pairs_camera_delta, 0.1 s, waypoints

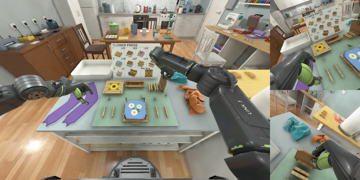R 219 -92 666, -3 59 81, 100 2 3, 0, tips 15 38 124, 24 53 126, 6 54 125, -9 40 64, -21 39 58. L -251 40 492, 34 65 68, 1 72 -69, 36, tips 15 -12 125, 15 -81 125, 6 -43 75, -10 -40 66, -22 -39 60. Base. Head 0 46. Camera 1343, 0 -69 -72

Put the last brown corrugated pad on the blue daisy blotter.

R: position x=-10 y=-35 z=-50 rotation rx=+0.0 ry=-5.2 rz=+5.1 grip=-1 thumb thumb_x=+2 thumb_y=+15 thumb_z=-5 index index_x=-2 index_y=-8 index_z=-3 middle middle_x=+0 middle_y=-6 middle_z=-3 ring ring_x=+0 ring_y=+0 ring_z=-5 little little_x=+0 little_y=+1 little_z=-4 | L: position x=-1 y=+0 z=-1 grip=+1 index index_x=+0 index_y=-1 index_z=+1 middle middle_x=+0 middle_y=-1 middle_z=+0 ring ring_x=+1 ring_y=+0 ring_z=+0 little little_x=+1 little_y=+0 little_z=+0 | base forward=+0 left=+1 turn_left=+0.0 | head pan=+0.7 tilt=+0.0
